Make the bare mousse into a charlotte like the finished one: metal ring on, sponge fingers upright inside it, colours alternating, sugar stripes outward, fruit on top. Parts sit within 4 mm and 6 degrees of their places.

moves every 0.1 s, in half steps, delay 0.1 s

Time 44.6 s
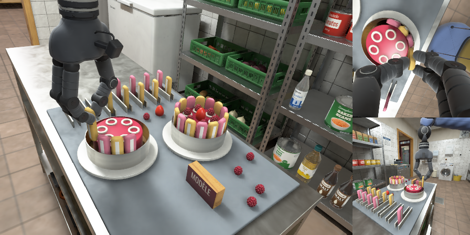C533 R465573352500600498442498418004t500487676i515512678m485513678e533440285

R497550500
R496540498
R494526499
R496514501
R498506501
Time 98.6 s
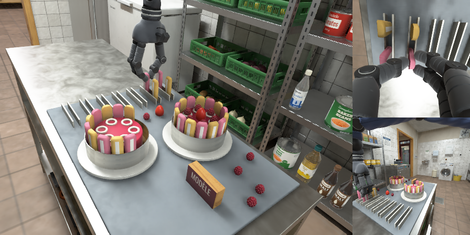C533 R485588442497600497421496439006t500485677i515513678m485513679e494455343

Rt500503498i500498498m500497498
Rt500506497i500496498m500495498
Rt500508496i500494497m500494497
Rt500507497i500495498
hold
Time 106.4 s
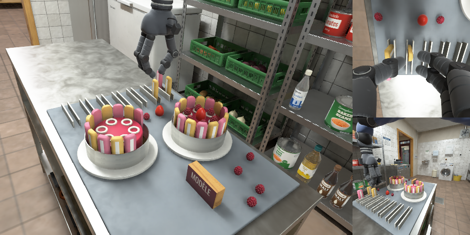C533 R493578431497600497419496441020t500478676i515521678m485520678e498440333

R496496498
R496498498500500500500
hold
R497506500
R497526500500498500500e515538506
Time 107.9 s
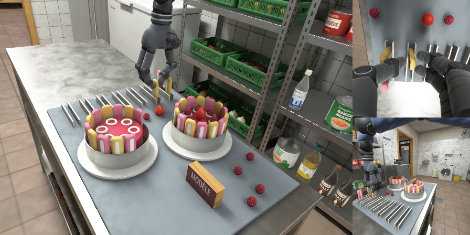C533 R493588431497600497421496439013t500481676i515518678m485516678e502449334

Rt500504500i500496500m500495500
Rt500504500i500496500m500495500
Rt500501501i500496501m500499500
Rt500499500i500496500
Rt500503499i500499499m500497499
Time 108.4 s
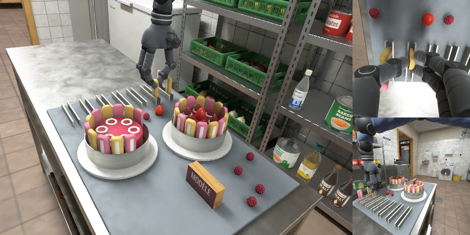C533 R493588431497600497421496439006t500484677i515513679m485512679e502449334

Rt500506497i500498498m500494498
Rm500495498
Rt500506498i500497499m500495498
hold
hold
R497466500i500496499
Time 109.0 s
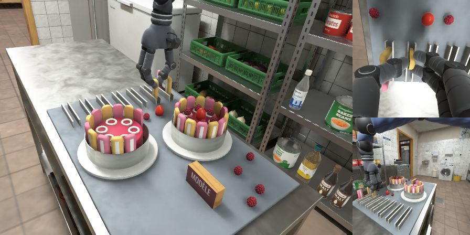C533 R493588431497600497421496439005t500485676i515513678m485511678e502449334

R498438497500494500500
R496430478500466500500t500506498i500496498m500494498
R494440456500436500500e503450470
R496454445500420500500t500507497i500496498e506452465
R498472441500412500500i500495498
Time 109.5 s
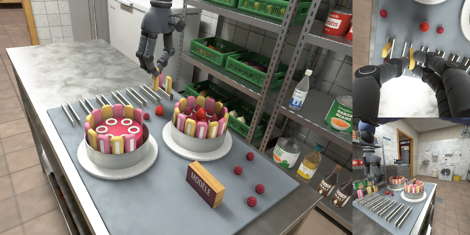C533 R492573424498600497445496416004t500485676i515513678m485511678e502435326

R495480441500410500500
R495480441500410500500m500493497
R495480441500410500500
R496480438500408500500e477440470
R496480438500410500500e475440471
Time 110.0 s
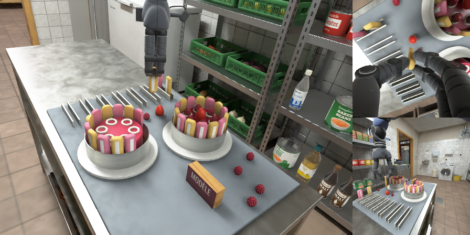C533 R492568408501600497530497405004t500486676i515513678m485511678e498417316

R494478439498410501500e479446469
R496480438498408501500e479448469
R497482440498410501500e477452467
R497482440500410503500e479454466
R496484438500410503500
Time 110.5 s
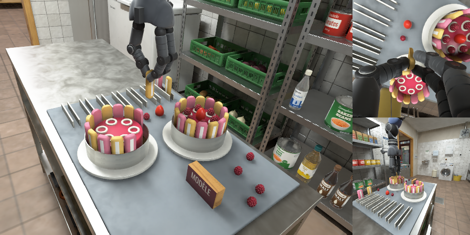C533 R491563390503600499593497463004t500486676i515513678m485511678e491401306

R494488436500410500500
R496494435500414500500e505478461
R496498438498436501500e542502450
R497500447498460501500e562520450
R497500470498480501500e543518470
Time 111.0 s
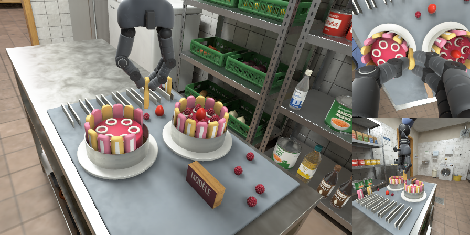C533 R490562373502600501594497535004t500486676i515513678m485511678e496396292

hold
hold
hold
hold
hold
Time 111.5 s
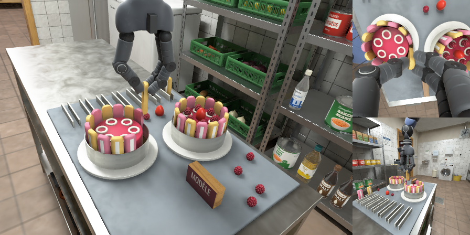C533 R490562371502600501592498540004t500486676i515513678m485511678e497396291

R500498497
hold
hold
hold
R498510501500490500500e526522501
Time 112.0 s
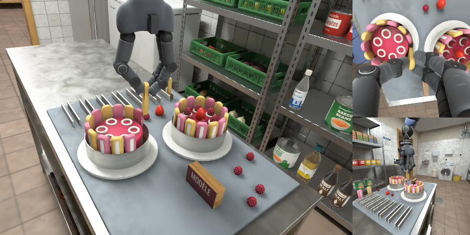C533 R491562370502600501592498540004t500486676i515513678m485511678e497396291

R498524501500482500500e546544500
R500538500500480500500e552554503
R498546501503482500500e556562505
R496554501e565576506
R496556501500498500500e571590504
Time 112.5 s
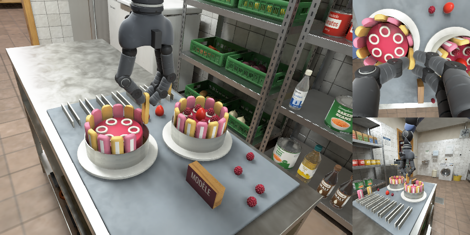C533 R491572371501600502585498553004t500486676i515513678m485511678e512411292

R497550500e560582502
R499540498e536558508
R497524500e516530508
R496512501
R497506500
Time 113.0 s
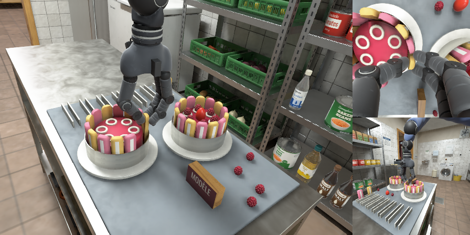C533 R491583371501600501585499553004t500486676i515513678m485511678e520424293

hold
hold
R498502501
Rt500505498i500497499m500495498
Rt500502500i500499500m500498500
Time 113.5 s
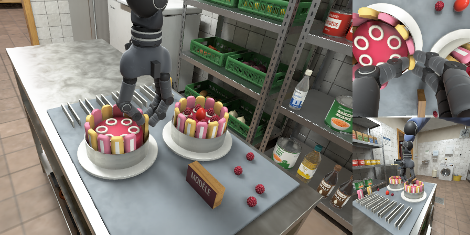C533 R491583371501600502585498553004t500486676i515512677m485511678e520424293

Rt500499500i500501500m500501500
Rt500498500i500502500m500502500
Rt500497500i500503500m500503500
Rt500497500i500504500m500503500
Ri500502500m500503500
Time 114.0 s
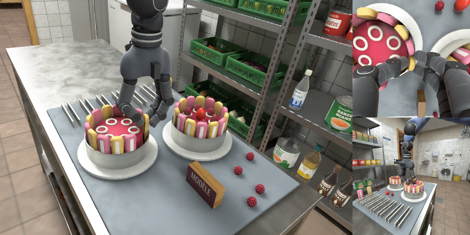C533 R491584371501600501585498553011t500482676i515516678m485514678e520425294

Ri500502500m500504500
R497492500t500499500
R497468500
R498444504500504500500i500501500
R499440528499526498500
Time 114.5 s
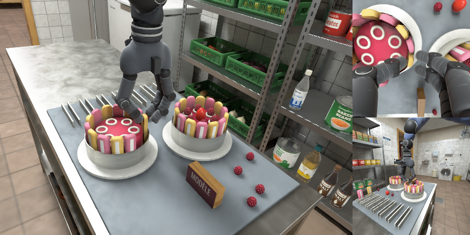C533 R491578371501600502585498552015t500481676i515518678m485518678e519421291

R500448556499552498500t500497500i500503500m500503500
R500474570499572498500
R500498573500584500500t500498500m500502500e495536549
R499506574500590500500
R500504573499590498500
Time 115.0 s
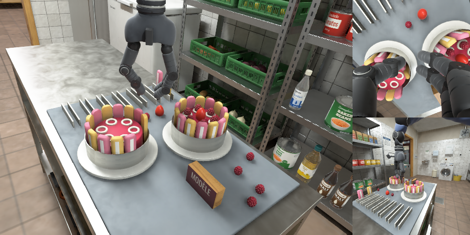C533 R492572389502600500599498485020t500478676i515520678m485521678e516426301

R500504573500588497500
R499506571500586497500
R500506570500588497500
R502506572500588497500e488552554
R500504573499588498500e484552555
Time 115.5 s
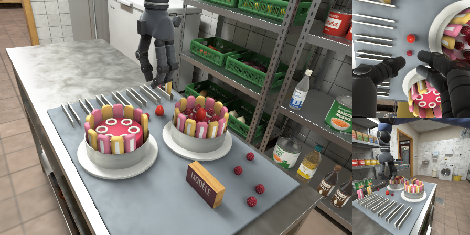C533 R493574409501600497553497415020t500478676i515521678m485521678e514440316

R500504573499588498500e483556553
R500506573500588497500e482560552
R500506573502588499500e479558551
R502506572500588500500e474558552
R500504573499588498500e467558555
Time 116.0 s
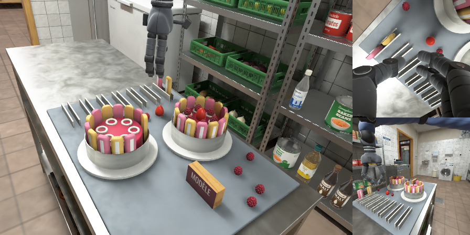C533 R494576430498600496471496405020t500478676i515521678m485521678e509455330

R500506573499588498500e452538559
R501506574500582497500e448536557
R499502568500558497500
R498504554502530499500
R499502528502510499500
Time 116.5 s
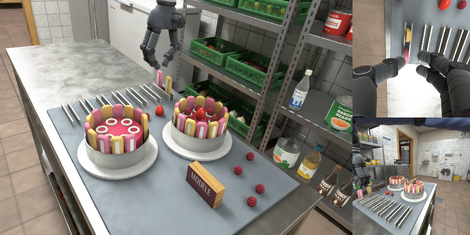C533 R495578449496600497420495440020t500478676i515521678m485521678e496465344

R500498507502502499500
hold
hold
hold
hold
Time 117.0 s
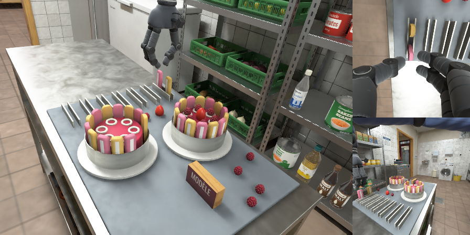C533 R495578450496600498419495441020t500478676i515521678m485521678e495465345

R496498501
hold
hold
hold
R499520498500496500500
R499542498500494500500
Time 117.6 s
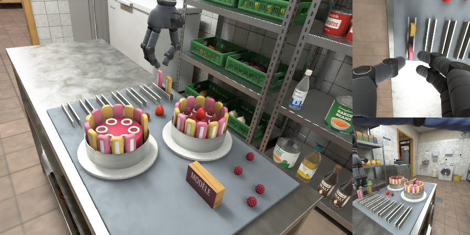C533 R495580450496600498420495440020t500478676i515521678m485521678e495466345

R499544498
R499532498
R497514500
hold
hold
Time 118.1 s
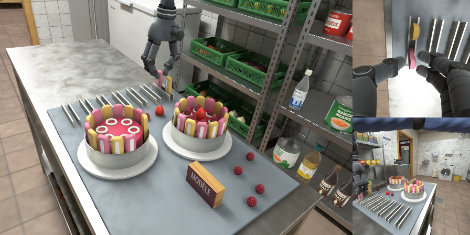C533 R495587450496600497421495439020t500478676i515521678m485521678e495471346

Rt500504500i500497500m500495500
Ri500496500
Rt500504500m500495500
Rt500504500i500496500m500494499
Rt500504500i500496500m500494499
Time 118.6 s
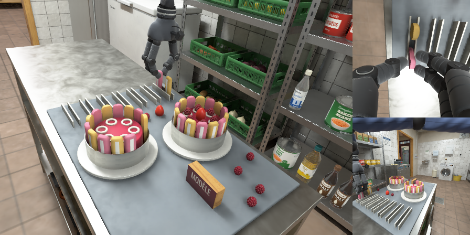C533 R495587450496600497421495439010t500483676i515516678m485515678e495471346

Rt500504500i500496500m500495500
Rt500499500i500496500m500501500
Rt500501500i500501500m500499500
Rt500504498i500499499m500497499
Rt500508497i500497498m500495498
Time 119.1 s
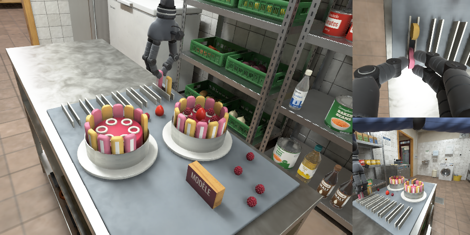C533 R495587450496600497421495439006t500484677i515514678m485512678e495471346

Ri500495498
Rm500495498
hold
hold
R499472498
R498444497500496500500
